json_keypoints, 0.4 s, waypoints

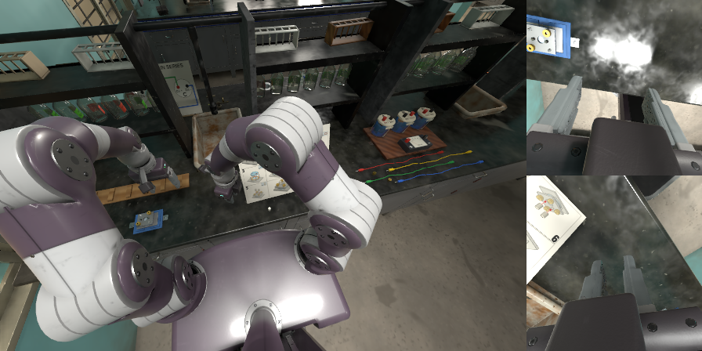R 324 31 173, 1 0 -100, -87 49 -1, 24. L 390 250 234, -1 0 -100, -1 -100 0, 75. Base. Camera 10 -15 783, 52 -13 -84, -24 -97 0
{"right": {"points": [322.1, 30.4, 292.8, 342.6, 20.1, 173.0, 304.5, 41.7, 172.7]}, "left": {"points": [391.3, 250.9, 354.0, 390.0, 203.2, 234.2, 390.7, 297.7, 233.9]}, "base": [0.0, 0.0, 0.000]}

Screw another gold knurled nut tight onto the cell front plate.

{"right": {"points": [321.6, 29.6, 293.0, 342.3, 19.3, 173.2, 304.2, 41.0, 172.8]}, "left": {"points": [390.2, 250.3, 353.5, 389.0, 202.7, 233.7, 389.6, 297.2, 233.4]}, "base": [-0.6, -129.6, -0.002]}
